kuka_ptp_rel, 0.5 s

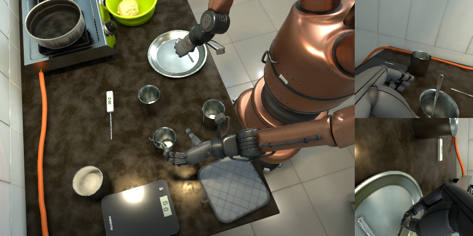R joints -6 52 6 103 80 -44 -109, 537 -131 77, -9 -49 -87, 96 18 -20, 0, tips 13 35 104, 14 45 105, 6 38 53, -9 36 47. L joints 39 57 28 90 -40 -20 52, 666 230 129, 47 -73 -50, -84 -54 0, 81, tips 13 11 103, 18 -89 104, 3 -90 105, -11 -90 103. Torso joints 171. Camera 712 491 872, -8 -42 -91, -96 28 -4

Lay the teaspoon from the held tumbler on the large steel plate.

R: PTP_REL {A1 0.54, A2 6.52, A3 -1.96, A4 -2.73, A5 -5.75, A6 -0.04, A7 4.38}
L: PTP_REL {A1 0.49, A2 1.72, A3 0.03, A4 -1.84, A5 -2.77, A6 0.21, A7 1.67}
L: GRIP(80.5)
